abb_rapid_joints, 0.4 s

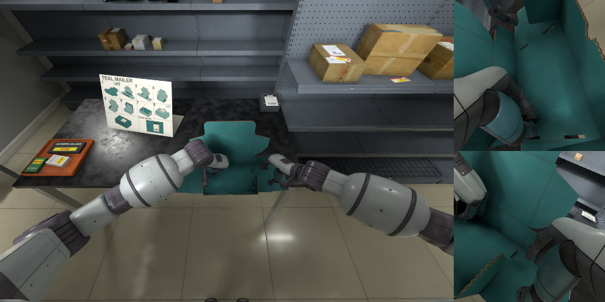R joints 42 60 -57 118 24 -39 54, 577 -186 784, 8 23 -97, 95 27 14, 52, tips 21 22 153, 30 94 155, 6 94 155. L joints 49 34 -56 108 30 -69 -13, 617 67 754, 21 34 -92, -45 87 22, 0, tips 20 -45 153, 30 -65 153, 6 -63 153. Torso joints 509. Base. Head 0 52. Camera 168 -1 1474, 62 0 -78, 0 -100 0
T_ROB_R: MoveAbsJ [41.8,59.6,-56.6,117.6,23.7,-38.9,54.0], vmax, fine, tool0;
T_ROB_R: g_MoveTo 52.0;
T_ROB_R: Set_thumb [21.3,21.8,153.3];
T_ROB_R: Set_index [30.1,94.4,154.5];
T_ROB_R: Set_middle [5.9,93.9,154.5];
T_ROB_L: MoveAbsJ [48.9,33.8,-56.0,107.5,29.7,-68.9,-13.4], vmax, fine, tool0;
T_ROB_L: g_MoveTo 0.0;
T_ROB_L: Set_thumb [20.3,-44.9,153.3];
T_ROB_L: Set_index [29.7,-64.8,153.3];
T_ROB_L: Set_middle [5.7,-62.8,153.1];
Set_torso [509.5];
Set_base [0.0,0.0,0.0];
Set_head [0.0,51.7];

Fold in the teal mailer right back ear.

T_ROB_R: MoveAbsJ [50.3,63.3,-64.2,104.7,53.9,-21.9,39.2], vmax, fine, tool0;
T_ROB_R: g_MoveTo 52.2;
T_ROB_R: Set_thumb [21.0,21.5,153.3];
T_ROB_R: Set_index [30.0,93.8,154.7];
T_ROB_R: Set_middle [5.9,94.1,154.6];
T_ROB_L: MoveAbsJ [48.6,33.8,-56.5,106.4,29.5,-68.5,-13.9], vmax, fine, tool0;
T_ROB_L: Set_thumb [22.5,-58.5,149.1];
T_ROB_L: Set_index [29.7,-61.6,152.4];
T_ROB_L: Set_middle [6.2,-60.5,151.9];
Set_base [-0.1,-0.1,0.0];
